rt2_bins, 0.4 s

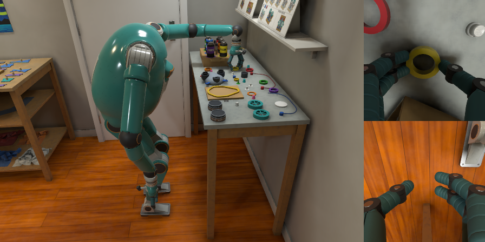R 41 -310 314, -1 -1 -100, -1 100 -1, 30, tips 0 -24 145, 12 23 147, -12 23 147. L 593 338 843, 1 0 -100, -87 -50 -1, 40, tips 0 28 144, 12 -29 146, -12 -28 146. Base. Camera 211 -1323 1435, 1 86 -51, 100 -3 -4

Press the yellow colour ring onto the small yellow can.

0 128 128 128 128 128 128 196 128 128 128 128 128 128 128 128 128 122 149 180 128 128 128 204 128 128 128 128 128 128 128 128 128 128 128 128
